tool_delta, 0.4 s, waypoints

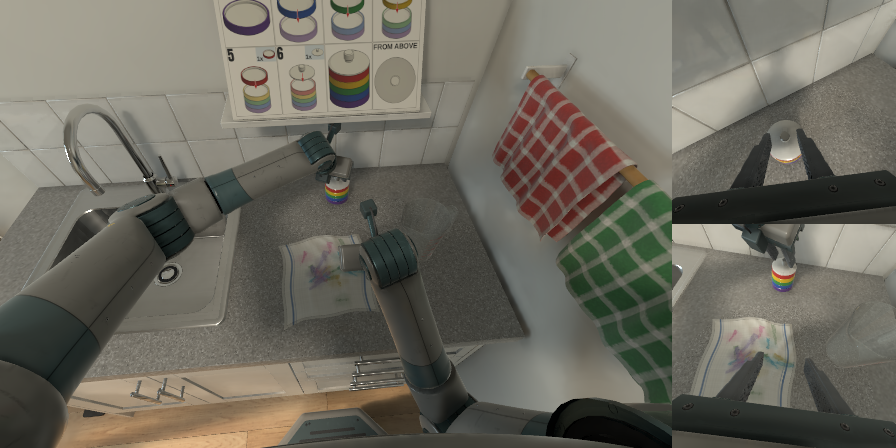R 64 598 372, -5 84 54, 100 0 9, 70. L 0 622 665, 17 80 57, 96 0 -29, 44. Base. Head -5 52. Camera 1634, 0 79 61, 100 0 0

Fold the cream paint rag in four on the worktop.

R500499500 L460490455506494492500 B498500500
